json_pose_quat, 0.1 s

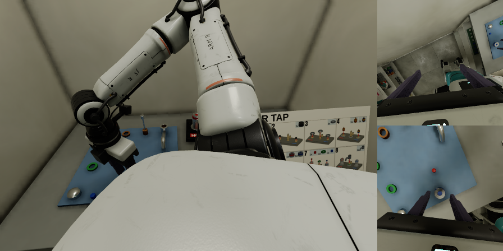R 327 -365 961, -4 -11 -99, -94 33 0, 64. L 316 198 1378, 0 0 -100, 0 -100 0, 128. Base. Head -79 37. Camera 86 -86 1391, 15 -79 -60, -98 -18 0
{"right": {"position": [0.327, -0.365, 0.961], "rotation": [0.048, 0.577, -0.814, 0.035], "gripper": 0.064}, "left": {"position": [0.316, 0.198, 1.378], "rotation": [0.000, 1.000, 0.000, 0.000], "gripper": 0.128}, "base": [0.000, 0.000, 0.000], "head": [-1.387, 0.640]}

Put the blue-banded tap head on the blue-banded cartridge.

{"right": {"position": [0.328, -0.366, 0.958], "rotation": [0.047, 0.577, -0.814, 0.035]}}
